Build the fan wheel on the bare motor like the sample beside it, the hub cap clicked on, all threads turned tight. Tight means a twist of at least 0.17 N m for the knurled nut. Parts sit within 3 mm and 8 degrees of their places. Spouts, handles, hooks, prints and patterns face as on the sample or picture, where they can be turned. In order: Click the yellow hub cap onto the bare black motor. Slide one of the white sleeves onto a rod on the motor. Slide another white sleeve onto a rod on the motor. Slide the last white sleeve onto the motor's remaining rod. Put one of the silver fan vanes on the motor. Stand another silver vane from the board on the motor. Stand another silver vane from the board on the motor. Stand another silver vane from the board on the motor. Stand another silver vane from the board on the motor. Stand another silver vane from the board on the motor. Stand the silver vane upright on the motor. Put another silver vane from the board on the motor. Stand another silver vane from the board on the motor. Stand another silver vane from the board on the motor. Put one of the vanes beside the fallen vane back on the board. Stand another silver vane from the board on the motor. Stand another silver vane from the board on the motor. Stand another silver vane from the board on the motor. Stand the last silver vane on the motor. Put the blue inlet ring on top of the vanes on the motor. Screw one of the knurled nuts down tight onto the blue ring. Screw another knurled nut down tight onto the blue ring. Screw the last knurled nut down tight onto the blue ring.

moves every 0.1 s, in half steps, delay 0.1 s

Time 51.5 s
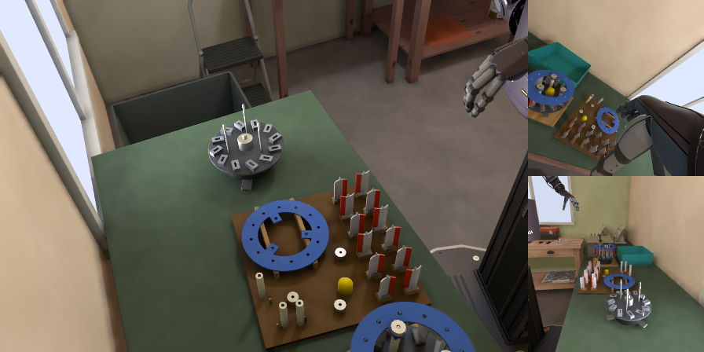C547 R583633398500600500400500490081t513490603i518589604m503590605r489590602l476588586e598572466

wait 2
Ri501500500r500491501l500498501
Rm501500500r500464495l502480506
Ri502500500m502500500r502447472l505455497
Rr502458456l506449473
Rr502482464l503469461
Rl502491469
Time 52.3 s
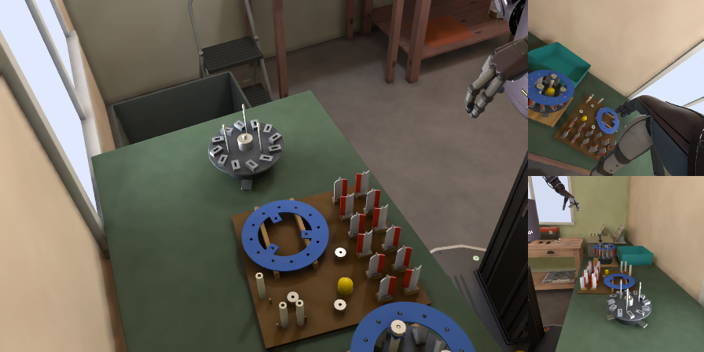C547 R583633398500600500400500490081t513490603i520589604m505590605r491534567l482534572e598572466

Rl500500489
Rr500500496l500501496
Rr500500498l500500498 B501505505
Rr500500498 B503517519
Rl501500499 B505533536
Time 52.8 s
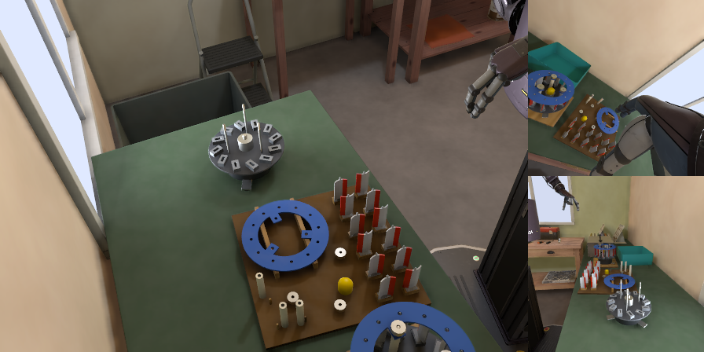C547 R583633397500600500401500489081t513489603i520589604m505590605r492533557l482532551e598572462

B507546550
B508552557
B508551556
B507545550
B505533536
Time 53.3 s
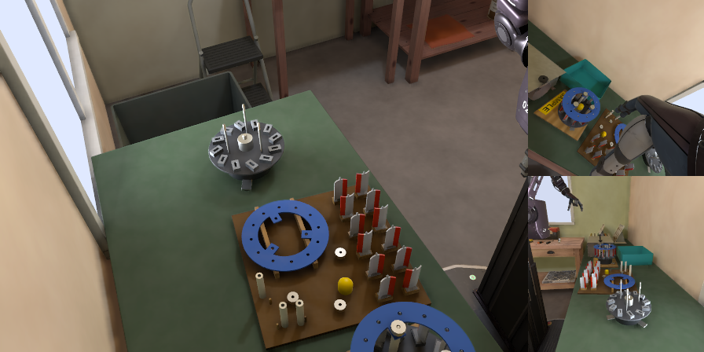C547 R595634358500600501404500470081t513489603i520589604m505590605r492533556l482533550e597572427

B502516518
hold
hold
hold
hold
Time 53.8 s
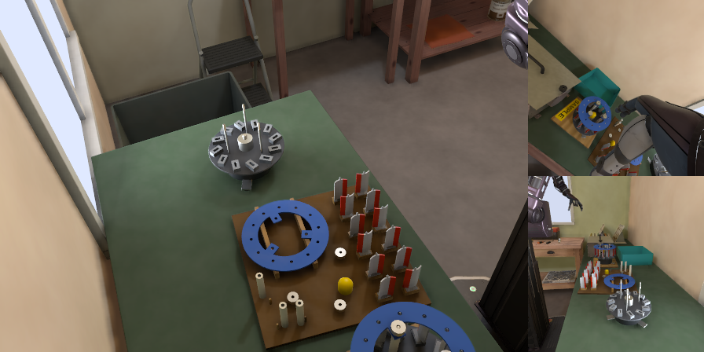C547 R599633353500600500406500466081t513489603i520589604m505590605r492533556l482533550e598571422

hold
hold
hold
hold
hold
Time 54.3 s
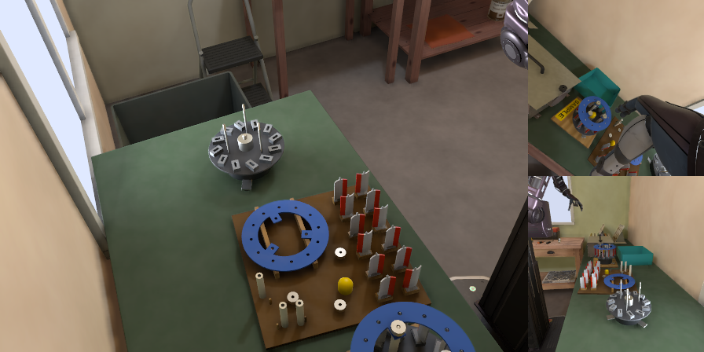C547 R600633351500600500406500466081t513489603i520589604m505590605r492533556l482533550e598572421

R500500500499502496500
R503502500496506487500
R506504500494510473500
R506502500490514460500e457506516
R506498500486520447500
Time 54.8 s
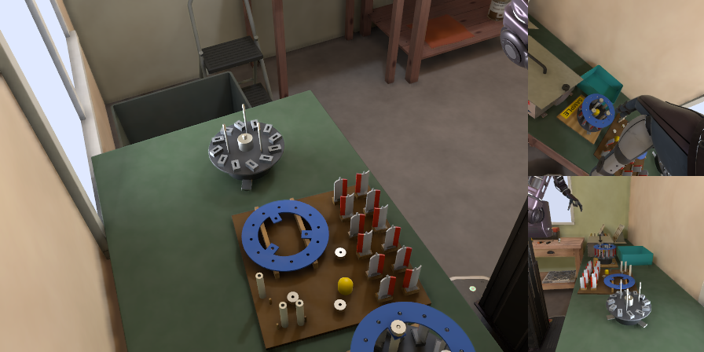C547 R601634352513599496405512470081t513489603i520589604m505590605r492533556l482533550e592572423

R507494499483528433500e433516528
R506486497482536420500
R497476494481544410500e411536541
R486464491482554398500e401548547
R466452488484560388500e398562553
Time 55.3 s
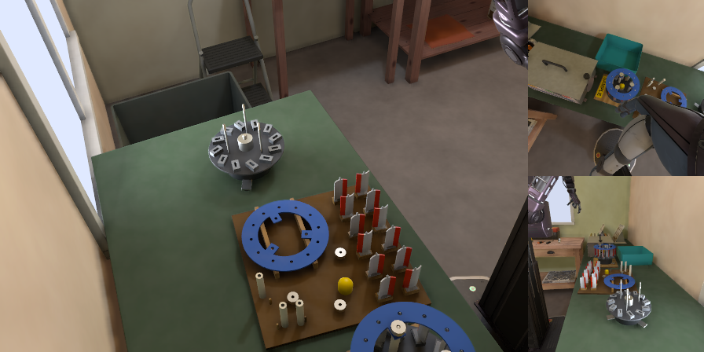C547 R603629350567567469428569492081t513489603i520589604m505590605r492533556l482533550e571580432

R437444486487568377500e394580563
R398444487491576370500e398596570
R359456494497582361500e408610577
R316480505502586352500e419624586
R277518525509590345500e436634595
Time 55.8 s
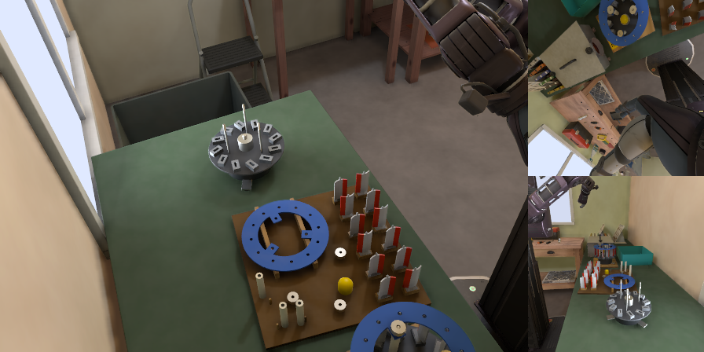C547 R577613345553480418536593501081t513489603i520589604m505590605r492533556l482533550e546606451

R251570550515590339500e457638600
R251624575515588336500e477640597
R285662582515582342500
R344674563513570355500
R402676533513560363500
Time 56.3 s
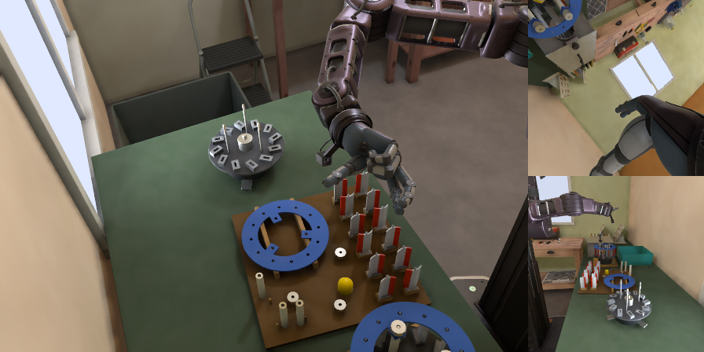C547 R514641360448496415585487448081t513489603i520589604m505590605r492533556l482533550e540640472

R447676514511550370500
R476684512517546373500
R492670521532540392500e514574492
R504624527550522427500e502522484
R515570527559500460500e489478480
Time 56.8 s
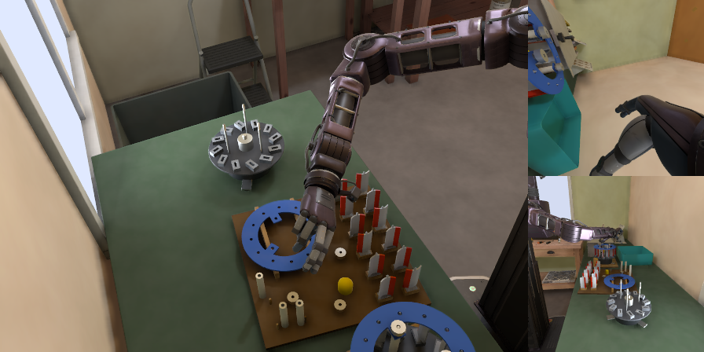C547 R502689368455573449510447416081t513489603i520589604m505590605r492533556l482533550e542660471

R522530529561484477500
R530510532557474481500
R537494533547466483500e486442480
R543484533540462481500e490442484
R545472532532462481500e492450483
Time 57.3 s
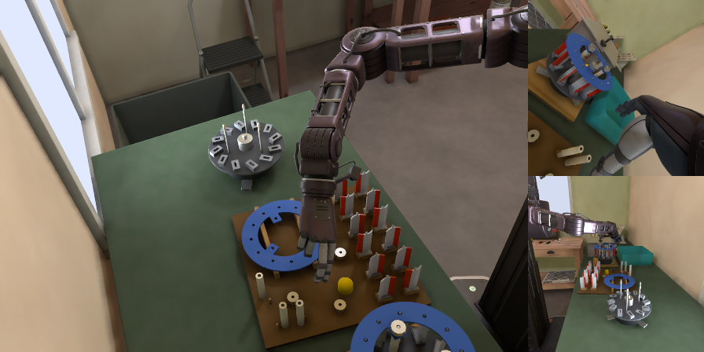C547 R509696378477596484521489403081t513489603i520589604m505590605r492533556l482533550e539647466

R545466529524464482500
R542464526519466482500e495460489
R538464522514468483500
R532466516509472486500
R527472513504478490500
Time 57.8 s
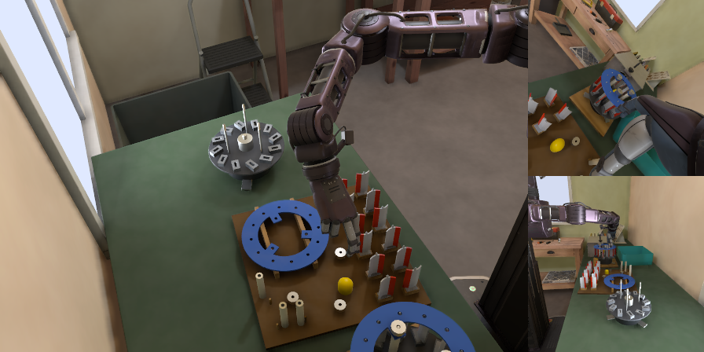C547 R520688385495600498550501413081t513489603i520589604m505590605r492533556l482533550e538639463

R520478509503484492500
R513486505e500468494
R506494500501496499500e500472494
R503496500
R503498500500500500500
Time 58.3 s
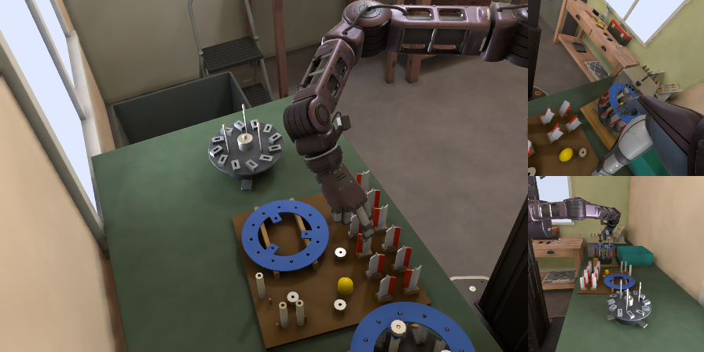C547 R523684387500600500559500419081t513489603i520589604m505590605r492533556l482533550e538635463

hold
hold
R503500497
hold
R504500496
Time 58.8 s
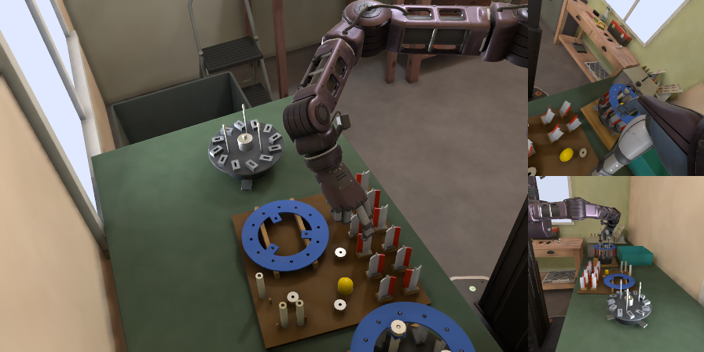C547 R523684388500600500558500419081t513489603i520589604m505590605r492533556l482533550e538635463

hold
R506498497
hold
hold
hold
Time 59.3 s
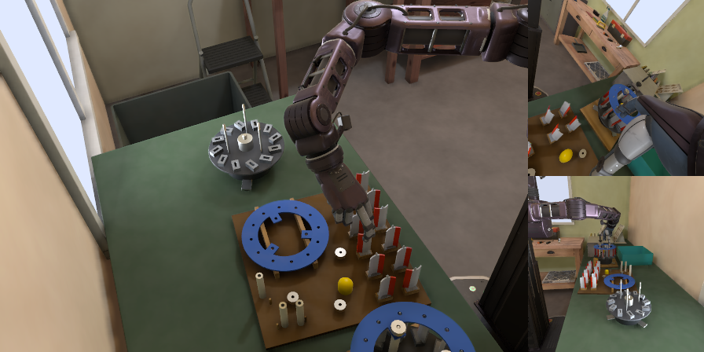C547 R524684387500600500558500419081t513489603i520589604m505590605r492533556l482533550e538635463

R501528499t500509501i500488501m500491500
R501560499t500512501i500485501m500488500
R501588499t500514501i500487500m500488500
R501604499t500512500i500491500m500488500e500552492
R503612500t500505500i500495500m500495500e502554487
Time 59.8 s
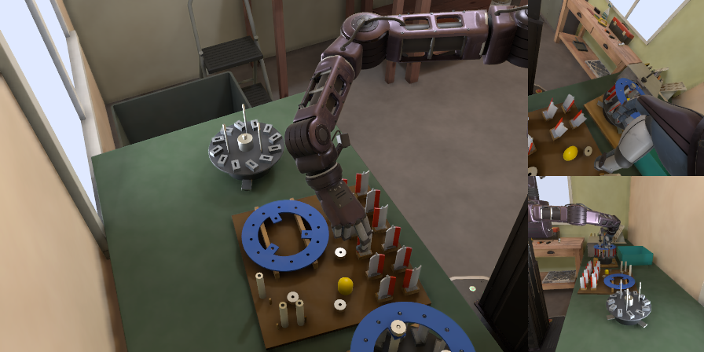C547 R524700387500600500558500419056t513505605i520572605m505575605r492533556l482533550e538644461

R503614500t500505500i500496500m500495500e505560485
R504614499i500499500m500499500r500500499e509562483
R503610500t500509500i500497500m500496500r500501498l500500499
R503590500t500502500i500498500m500498500r500500499l500501500
R503566500t500508499i500495500m500494499r500500499l500500499
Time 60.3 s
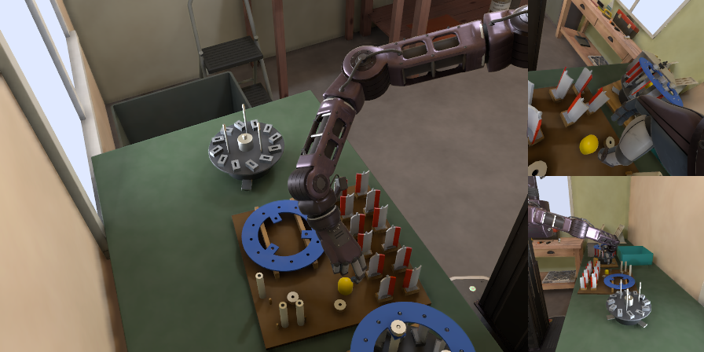C547 R524729387501600500558500419043t513513605i520567605m505569605r492534555l482533549e540660456

R503536497t500497500i500501500m500499500r500500501l500500501
hold
Ri500503500
Rm500501500
R503498500
hold
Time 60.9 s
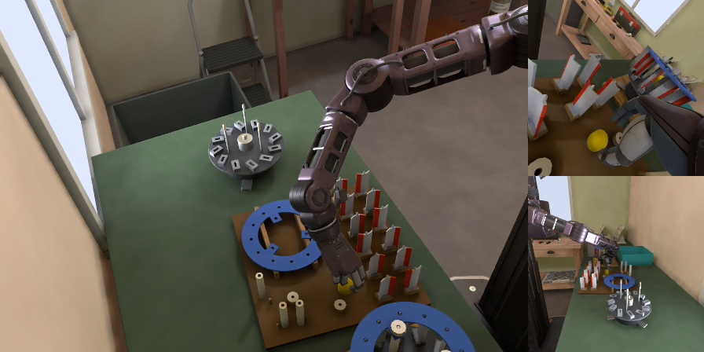C547 R524733387500600500558500419046t513510605i520568605m505568605r492534556l482533550e541663455

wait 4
R501498499
R500498500
hold
hold
hold
R504522499
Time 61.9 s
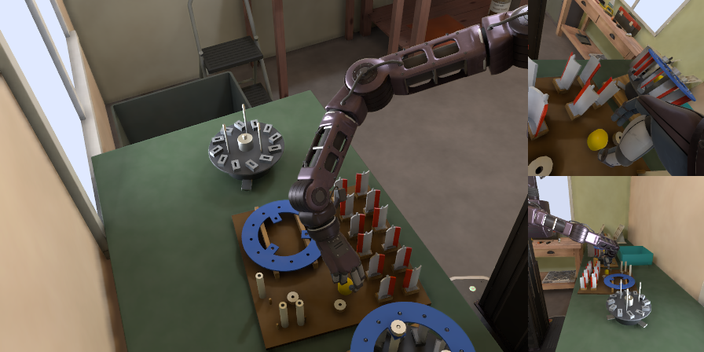C547 R523733388500600500558500419046t513510605i520568605m505569605r492534556l482533550e541663455

R504542499
R504548499
R504540499
R504522499
hold
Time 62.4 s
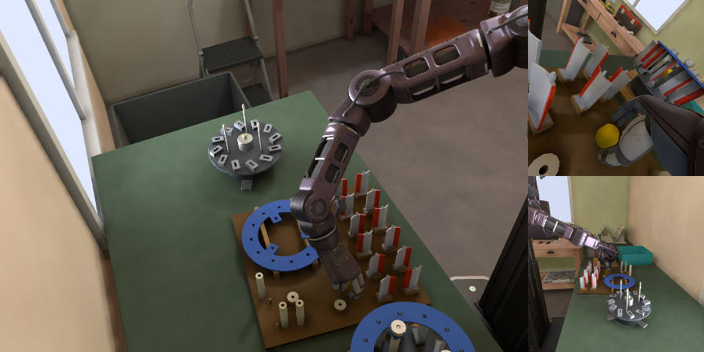C547 R524743387500600500558500419046t513510605i520568605m505569605r492534556l482533550e544670452

R501500499
hold
hold
Rt500505500i500495500m500495500
hold
Rt500505500i500495500m500495500
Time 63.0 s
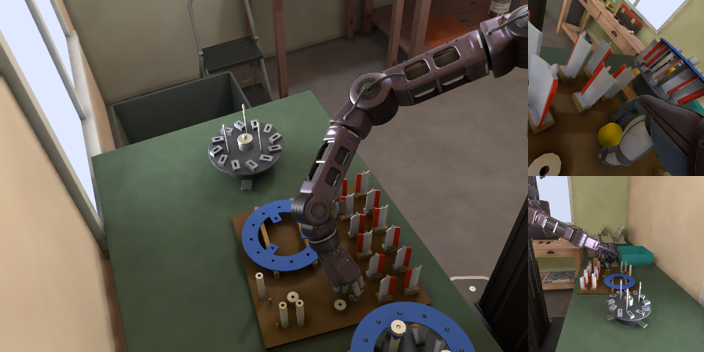C547 R524743387500600500558500419039t513513605i520565605m505565605r492534556l482533550e544670452

Rt500504500i500495500m500495500
Rt500504500i500495500m500495500
Rt500505500i500495500m500495500
Rt500505500i500494500m500495500
Rt500501500i500497500m500495500
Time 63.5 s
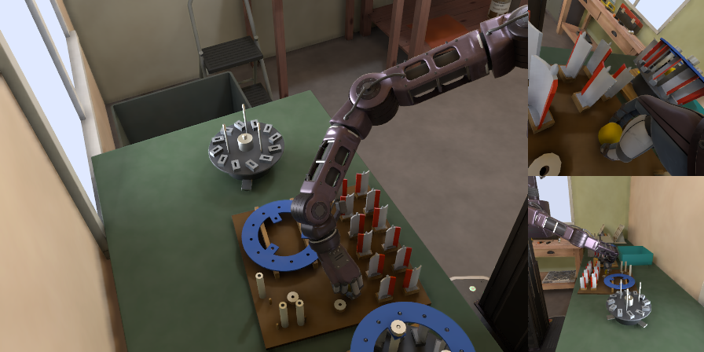C547 R524743387500600500558500419028t513518605i520558606m505558606r492534556l482533550e544670452

Rt500506499i500497499m500498499
Rt501518495i499493498m500494497r500500498l500500498
Rt502527491i498489496m500490495
Rt503528490i498487496m500489495r500500497l501500498
Ri498486495m499487495l501501498
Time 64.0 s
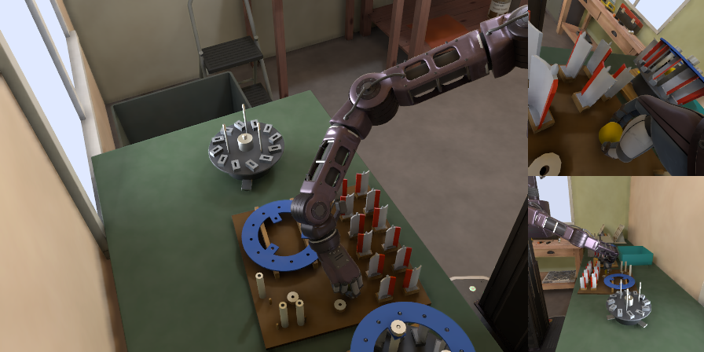C547 R524743387500600500558500419024t513521604i520557605m505557605r492534554l482533548e544670452

Rt502523493i499487497m499489497r500500498
R498486504500504500500t502518495i499489498m500491498r500500498l500500498
R495466513500510500500m500492497r500500498l500500498e488470528
R485452534500522500500i498489497r500500498
R470448562500538500500r500500498l500500498
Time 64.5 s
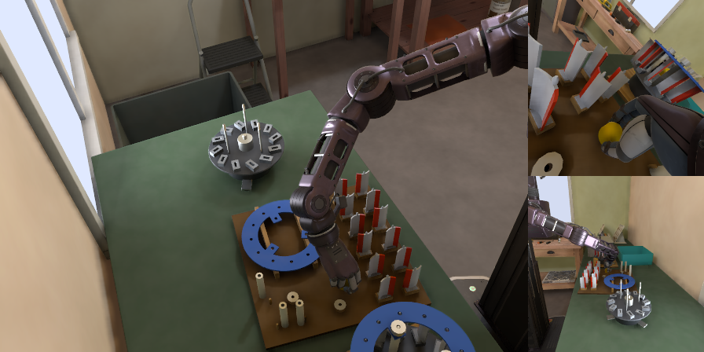C547 R522738391500600500552500414024t513520605i520557606m505556605r492534551l482534545e542665458

R459450581500550500500
R456452590500556500500t502522493i499488496m500491497r500501498l500501498
R456454590500558500500t502525492i499487496m500490497e515454591
R454456591500558500500t502527490i498486495m500489495e519450584
R456456590500556500500m500489495r500501499e524456574
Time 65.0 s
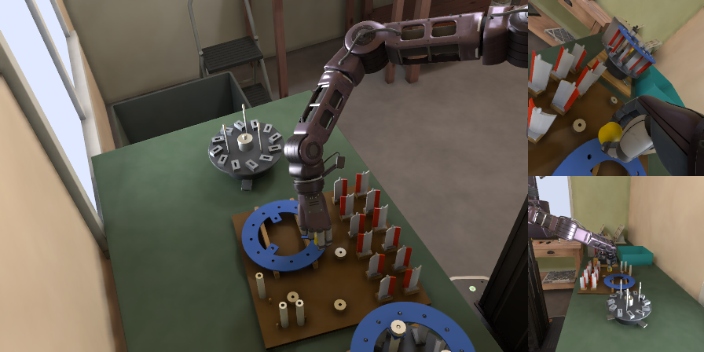C547 R510725413500600500505500400023t513520604i520557605m505556605r492534548l482535543e544653482

R456458590501556499500
R454458588501556499500t502523492i499488496m500490496
R454458591501558501500t501519494i499489497m500492497r499501499
R453456590501558501500
R456456590500558500500i498490497
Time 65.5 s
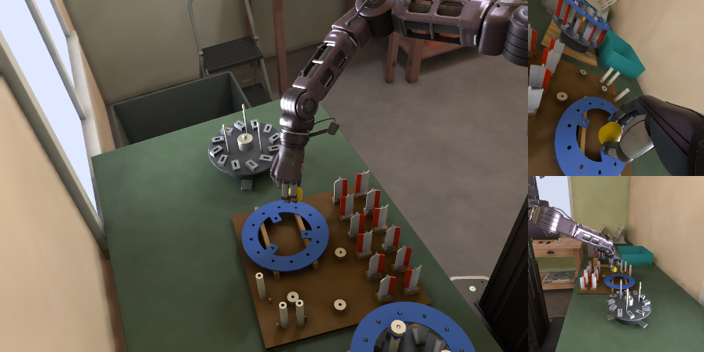C547 R497714437500600500455500411024t513520604i520557605m505556605r491536547l482535543e552644498

R454456588500558500500
R454456588500556500500
R453456590500558500500
R454456588501558501500
R454458591503558500500t502522494i499488497m500491497e510470507
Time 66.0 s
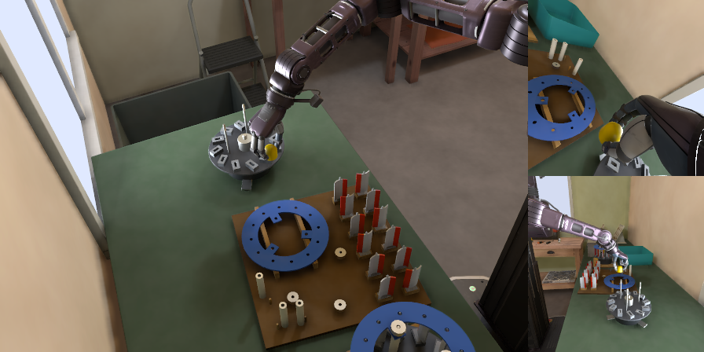C547 R484703460500600500417500445024t513520604i520557605m505556605r491536547l482535543e558639506

R453462592501558499500t502524492i499487496m500489496e503470500
R451474591500558500500t503527491i498485496m500488496e496490496
R451496591501560501500e492510491
R460530580501552501500m499488495
R470566559501540501500
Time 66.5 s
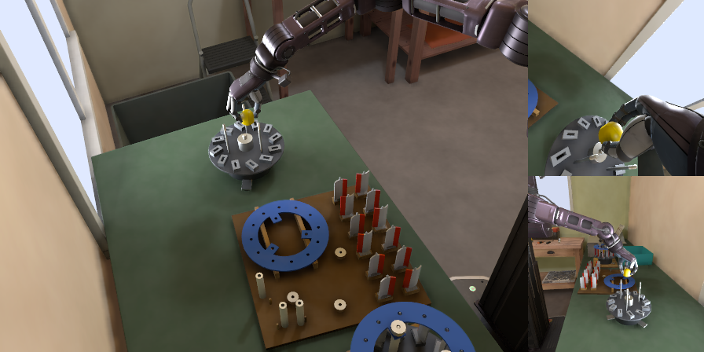C547 R471701484500600499400500492023t513521604i520557606m506556605r491536547l482535543e557637504

R481582535503524500500
R491574514501512499500
R499550501500504500500
R504522499t502523492i499487496m500490496
Rt501519495i499489497m500492498
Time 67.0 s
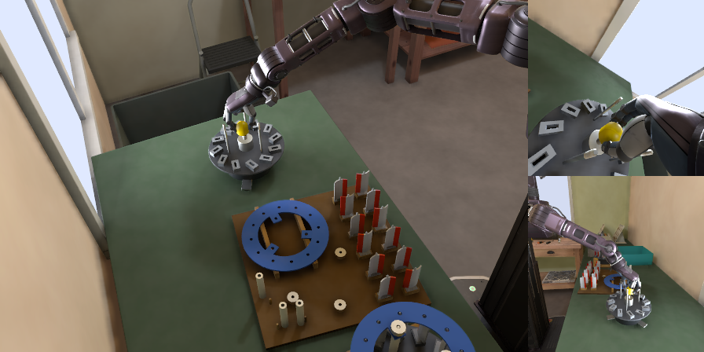C547 R468716489500600500400500504023t513520604i520557606m505556605r491536547l482535543e552644499

hold
R503498497t502519494m500492497
Ri498490497
hold
hold
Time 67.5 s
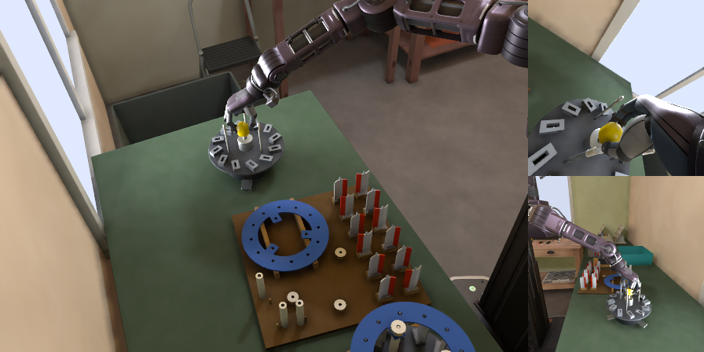C547 R468716489500600500400500504024t513520604i520557605m506556605r491536547l482535543e552644499

R504510499t502523493i498488496m499491496
R506524500t503526491i498486496m499489496
R504526499t503527490i498486495m499489495
R503520497
R503516497i498485495
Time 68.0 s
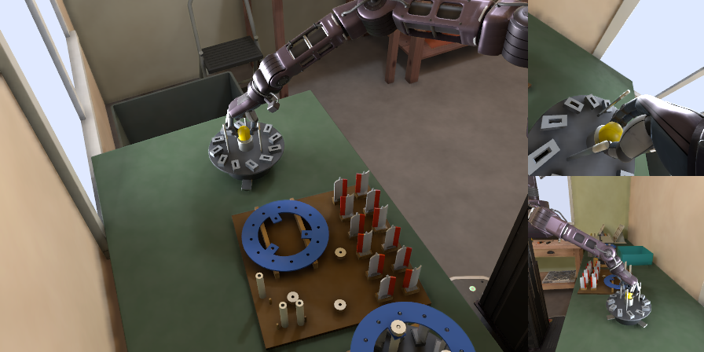C547 R469721489500600500400500504023t513520604i520557605m504555605r491536547l482535543e552647498

R501514499
R503516497t503529489m501489495
R501522499t503532487i498483494m500487495
R501528499t504535485i498481493m500485494
R501532499t504536483m500484493
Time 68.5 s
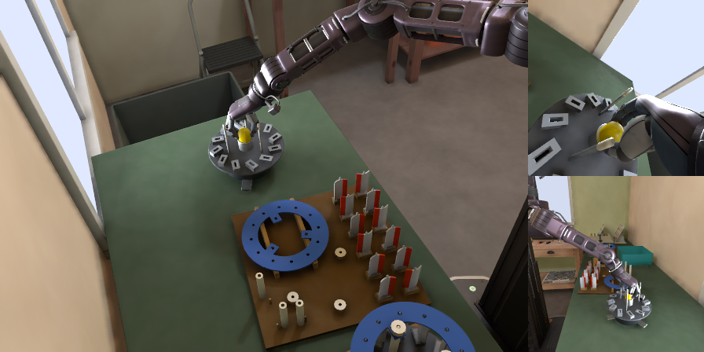C547 R469722489499600499400499505022t512521604i520556605m504555604r491536547l482535543e551649496

R501530499
hold
hold
R502518496t504530489i497486496m499488496
R502508496t503522494i498490498m499492498e503490500
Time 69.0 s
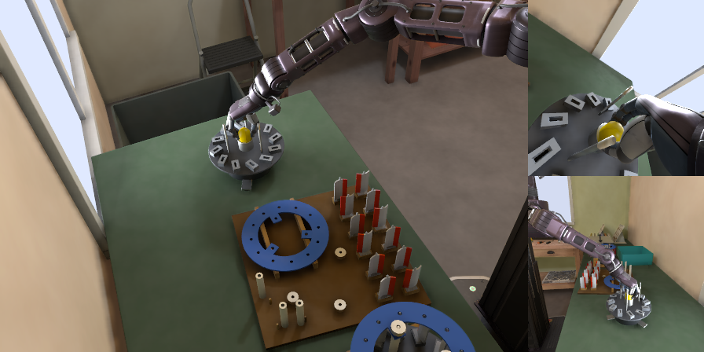C547 R469722490499600499400499505022t512521604i520556605m505555604r491536547l482535543e551649496

R503502497t502516496i499493498m500494498
R503498497t502513497i499494499m500496499
R503496497t501510498i499496499m500498499
R503494497t501508499i499497500m500498500
R503492497t500506499i500497500m500499500r500500501l500500501
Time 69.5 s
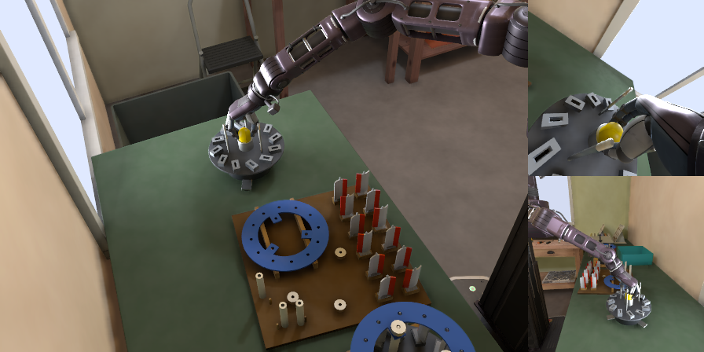C547 R469722489500600500400500504025t512519604i520557605m505556605r491536547l482535543e552647497

R503490497t500506499i500497500r500499502
Rt500506499i500497499r500499503l501499502
Rt500505499l501499502
Ri499498499m500499499r500500502l501499502
Rt500505499r500500502l500500502
hold
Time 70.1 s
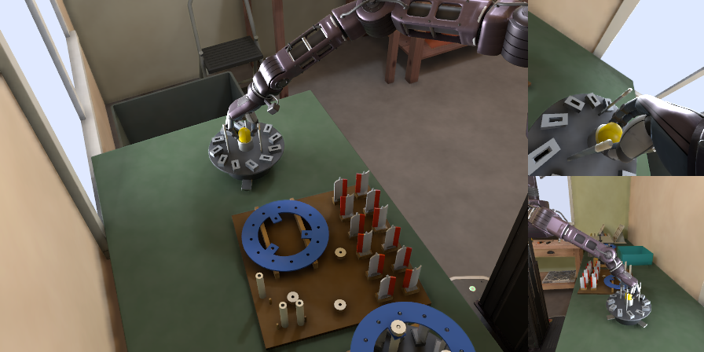C547 R469721489500600500400500504026t512518605i520557605m505557605r491535552l482534547e552647497

Rt500504499i500498500l500500501
Rr500500501
hold
Rl501500501
Rt500502500i500499500m500499500
Rt500501500i500500499m500499500l500500499
Rt500498500i500502500m500502500l500500499
Rt500496500i500504500m500504500
R504496499t500491500i500511500m500510500l500500501
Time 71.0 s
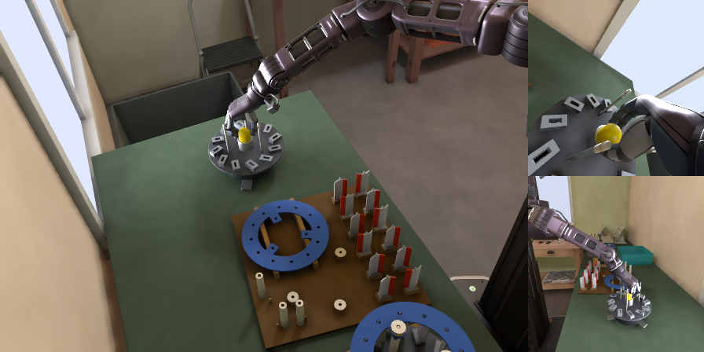C547 R469720489500600500400500504030t512516605i520559606m505558605r491535552l482534547e552646497

Rt500495500i500509500r500500501
Ri500505500r500500502l500500501
Rl500500501
Rl500500501
R503498497t501501500
R503486497r500499501l501500501
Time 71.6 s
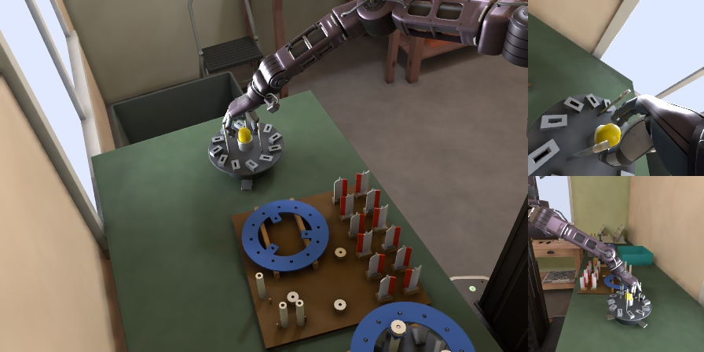C547 R469720489500600500400500504045t512510605i520568606m505567605r491535554l481533549e552646497

R503468497
R503448497
R504436496
R509428483500496500500l500499501
R514428459500488500500
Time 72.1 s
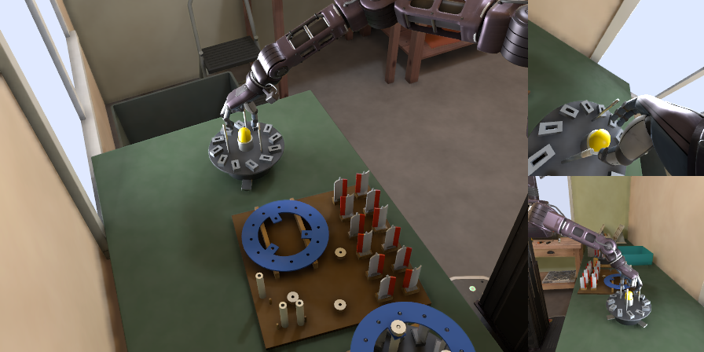C547 R469709489500600500400500504044t513511605i520568606m505567605r491534555l482533549e554640501

R517442431500480500500e511468509
R522474407500474500500e499476496
R525498393500470500500
R528510390500470500500
R528512390500470500500
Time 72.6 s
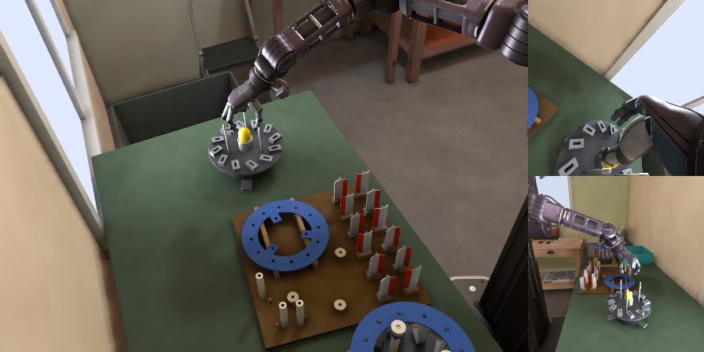C547 R474701468500600500401500483044t513511605i520568606m505567605r491534555l482532550e554636500

R528514390500470500500
R528514387500470500500e474502464
R528512390500470500500e473500460
R529512392499468499500e474502458
R529514392499468499500e471502450
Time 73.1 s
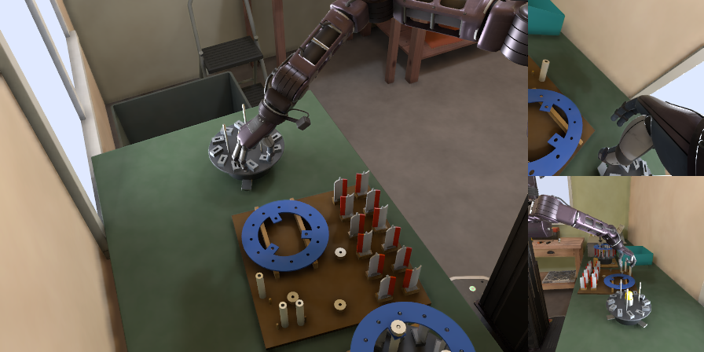C547 R481705440500600501409500458044t513511605i520568606m505567605r491534555l482532550e547636491

R526512392500470500500
R526512392500470500500
R526512392499470501500
R528514393499470501500
R528512393500470500500e479508429
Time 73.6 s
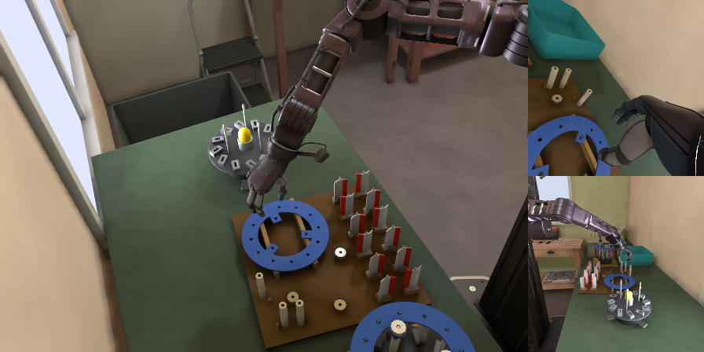C547 R488708412500600500425500434044t513511605i520568606m505567605r491534555l482532550e541638476

R528512393500470500500
R526512392500470500500
R528514390500470500500
R528516393499470501500
R528524396499470501500
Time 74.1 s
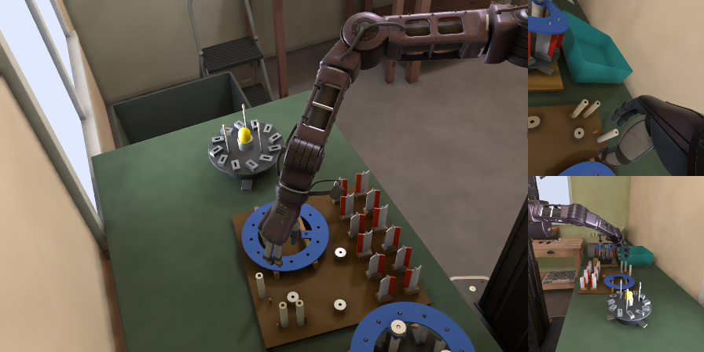C547 R495712384500600501445501416044t513511605i520568606m505567605r491534555l482532550e538644455

R522534416500476500500e507538427
R515542447500486500500
R508534476499494501500
R504518493
hold
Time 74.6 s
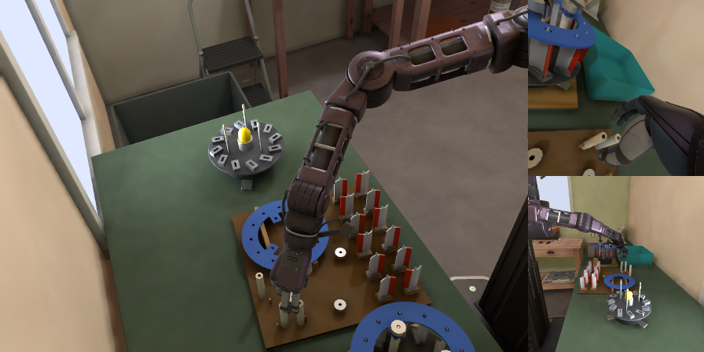C547 R499721369500600500459500409044t513511605i520568606m505567605r491534555l482532550e539652443

hold
hold
hold
R503516500t500505500i500495500m500495500
R503532500
R501536499t500505500i500495500m500495500
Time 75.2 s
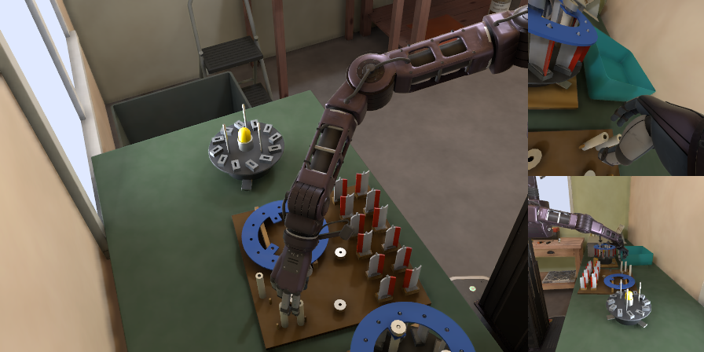C547 R499723369500600500458500409039t513513605i520565606m505565605r491534555l482532550e540655443

R503530497m500499500l500500499
R503518497t500500499l501500500
Rt500501500m501500500
hold
Rm500499500
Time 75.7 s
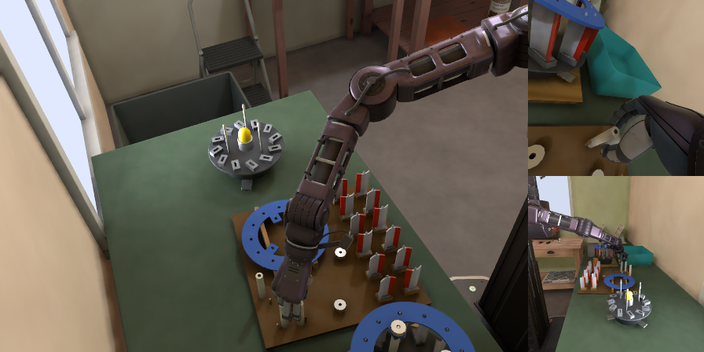C547 R499729369500600500458500409032t513517605i520562606m505562605r491534555l482532550e541658441

hold
Rt500506500i500493500m500495500
Rm500495500
Rt500506500i500493500m500495500
Rt499505500i500493500m500495500
Rt499505500i500493500m500495500
Rt500505500i500493500m500495500
